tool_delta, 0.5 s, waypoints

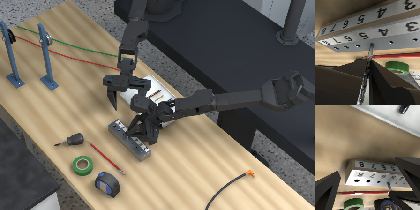R -58 1325 1081, -3 89 -46, 98 -7 -20, 66. L -49 1325 984, -76 65 1, -1 0 -100, 4. Camera 1383, 3 77 64, 100 -3 0

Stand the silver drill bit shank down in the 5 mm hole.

R500500500500500500498 L500500500500500500515
